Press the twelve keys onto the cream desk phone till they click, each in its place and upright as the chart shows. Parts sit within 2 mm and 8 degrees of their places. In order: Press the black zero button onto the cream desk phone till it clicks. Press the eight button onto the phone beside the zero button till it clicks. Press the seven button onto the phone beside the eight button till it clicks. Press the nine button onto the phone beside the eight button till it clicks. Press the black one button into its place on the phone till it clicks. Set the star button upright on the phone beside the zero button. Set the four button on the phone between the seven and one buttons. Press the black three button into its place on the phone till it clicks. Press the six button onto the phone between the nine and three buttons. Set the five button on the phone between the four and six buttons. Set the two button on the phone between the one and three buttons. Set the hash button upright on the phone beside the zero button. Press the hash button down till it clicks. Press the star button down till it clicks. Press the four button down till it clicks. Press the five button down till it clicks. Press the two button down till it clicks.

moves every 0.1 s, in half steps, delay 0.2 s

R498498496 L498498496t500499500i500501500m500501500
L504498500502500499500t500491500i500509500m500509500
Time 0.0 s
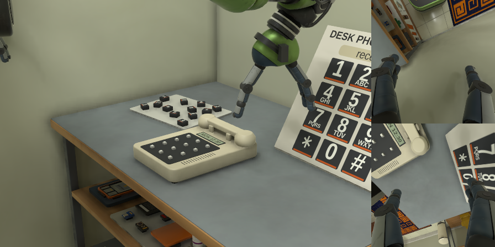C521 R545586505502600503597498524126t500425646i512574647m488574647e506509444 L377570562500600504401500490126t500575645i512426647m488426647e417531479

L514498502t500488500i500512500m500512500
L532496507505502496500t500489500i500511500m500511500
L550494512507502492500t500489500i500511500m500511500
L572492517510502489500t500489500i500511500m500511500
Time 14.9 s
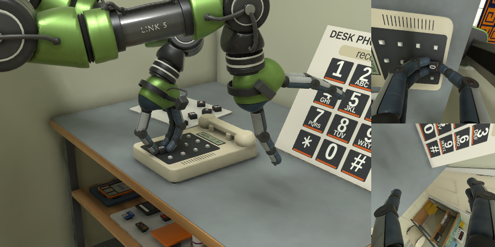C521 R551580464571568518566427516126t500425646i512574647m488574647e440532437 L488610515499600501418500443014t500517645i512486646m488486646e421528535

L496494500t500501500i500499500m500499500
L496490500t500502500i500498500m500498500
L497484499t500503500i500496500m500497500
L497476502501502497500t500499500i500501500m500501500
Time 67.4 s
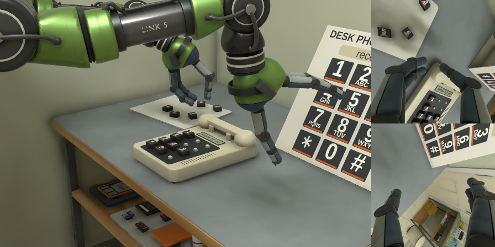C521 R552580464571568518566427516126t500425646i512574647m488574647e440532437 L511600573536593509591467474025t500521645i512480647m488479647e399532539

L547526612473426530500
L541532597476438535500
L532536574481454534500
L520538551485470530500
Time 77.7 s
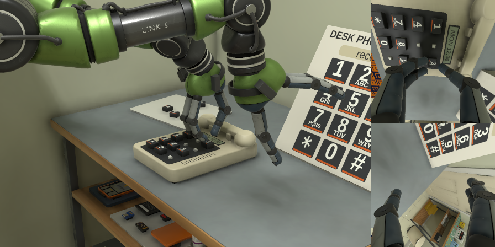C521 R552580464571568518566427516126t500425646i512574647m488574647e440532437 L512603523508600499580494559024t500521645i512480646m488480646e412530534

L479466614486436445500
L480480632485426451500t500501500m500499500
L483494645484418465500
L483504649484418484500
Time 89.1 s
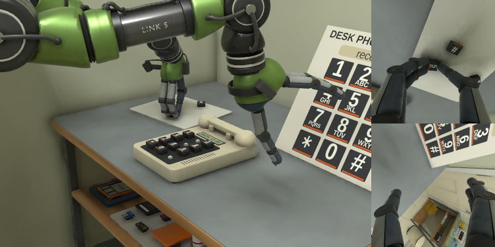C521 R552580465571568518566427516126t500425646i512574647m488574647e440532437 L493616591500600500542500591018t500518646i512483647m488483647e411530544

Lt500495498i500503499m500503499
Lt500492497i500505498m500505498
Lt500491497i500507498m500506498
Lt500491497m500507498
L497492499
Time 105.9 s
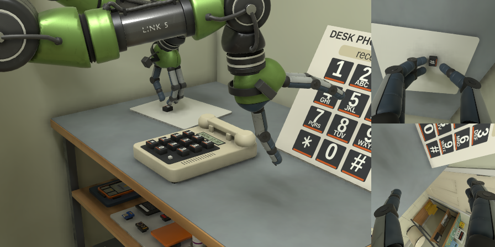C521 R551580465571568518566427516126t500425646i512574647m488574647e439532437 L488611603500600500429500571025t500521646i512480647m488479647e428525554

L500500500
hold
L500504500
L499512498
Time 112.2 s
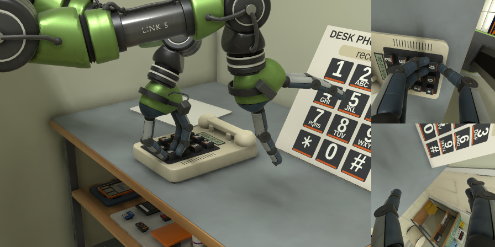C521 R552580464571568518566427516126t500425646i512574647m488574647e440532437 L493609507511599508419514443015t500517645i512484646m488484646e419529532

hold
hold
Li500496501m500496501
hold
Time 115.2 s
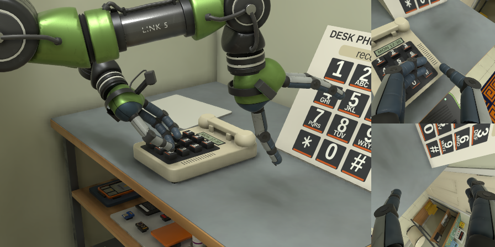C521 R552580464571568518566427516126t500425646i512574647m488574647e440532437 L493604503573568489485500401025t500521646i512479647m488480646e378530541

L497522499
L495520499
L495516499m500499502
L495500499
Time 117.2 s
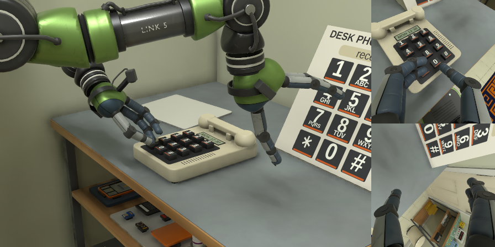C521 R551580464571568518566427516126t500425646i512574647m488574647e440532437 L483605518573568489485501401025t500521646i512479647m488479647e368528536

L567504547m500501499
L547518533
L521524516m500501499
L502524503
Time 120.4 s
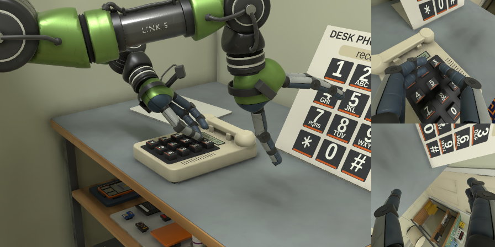C521 R552580464571568518566427516126t500425646i512574647m488574647e440532437 L508604523573568489485501401026t500521646i512479647m488478648e391532537

hold
L497498499m500502499
hold
hold
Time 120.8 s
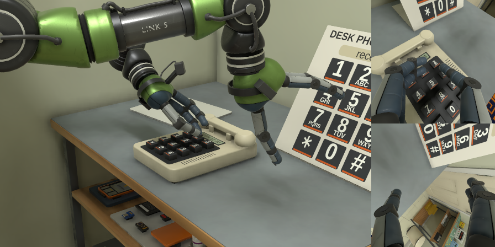C521 R551580464571568518566427516126t500425646i512574647m488574647e440532437 L507603523573568489485500401025t500521646i512479647m488479647e390532537

L500500500
L502500499
hold
L499498498
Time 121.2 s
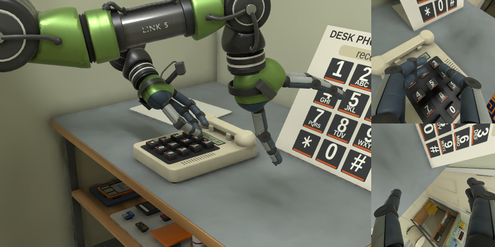C521 R552580464571568518566427516126t500425646i512574647m488574647e440532437 L508603523573568489485500401025t500521646i512479647m488479647e391532537

hold
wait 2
L496476505t500508500i500493500m500493500
L495452512
L494434522
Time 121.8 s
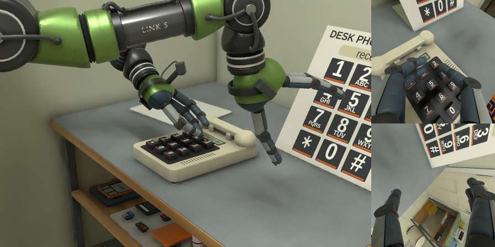C521 R552580464571568518566427516126t500425646i512574647m488574647e440532437 L508602523573568489485500401027t500523646i512479647m488478647e390532537

L492430530
L492432537
L491436540i500499500
L494442541
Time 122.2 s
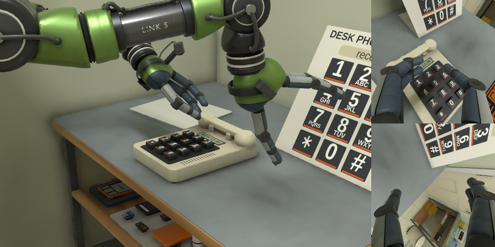C521 R552580464571568518566427516126t500425646i512574647m488574647e440532437 L507592527573568489485500401040t500529646i512473647m488473647e387531536

L492450537
L494462529
L493474520
L495486512
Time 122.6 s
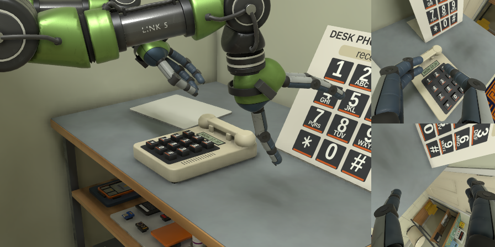C521 R552580464571568518566427516126t500425646i512574647m488574647e440532437 L505581535573568489485500401040t500529646i512472647m488472647e385531535

hold
hold
hold
hold
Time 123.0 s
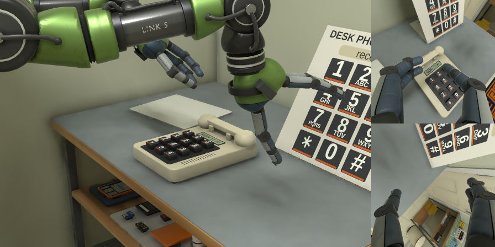C521 R552580464571568518566427516126t500425646i512574647m488574647e440532437 L505580537573568489485500401040t500529646i512472647m488472647e385531535

hold
hold
hold
hold
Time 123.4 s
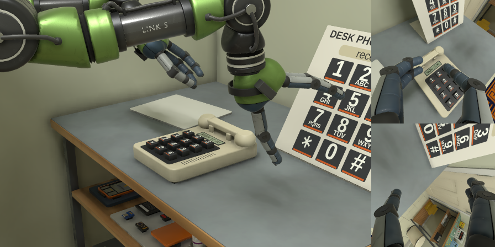C521 R552580464571568518566427516126t500425646i512574647m488574647e440532437 L505580537573568489485500401040t500529646i512472647m488472647e385531535

hold
hold
hold
hold
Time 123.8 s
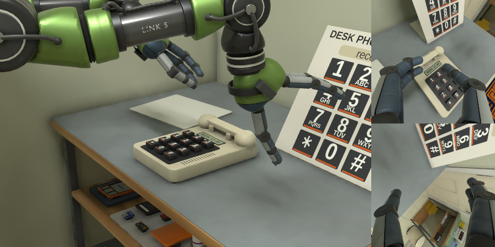C521 R552580464571568518566427516126t500425646i512574647m488574647e440532437 L505580537573568489485500401040t500529646i512472647m488472647e385531535

done
